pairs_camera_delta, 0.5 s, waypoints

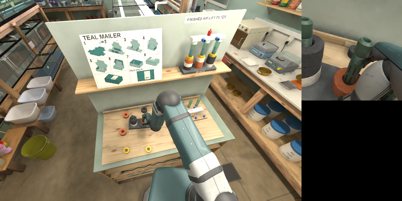R -58 174 1002, -42 50 76, 7 -81 58, 71, tips 15 4 125, 21 89 126, 4 89 125. Base. Head 14 49. Camera 1808, 0 -65 -76

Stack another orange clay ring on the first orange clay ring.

position x=+0 y=-32 z=-38 rotation rx=-0.1 ry=+0.3 rz=+0.3 grip=-2 thumb thumb_x=+0 thumb_y=+1 thumb_z=+0 index index_x=+0 index_y=-1 index_z=+0 middle middle_x=+0 middle_y=-1 middle_z=+0 | base forward=+0 left=+0 turn_left=+0.0
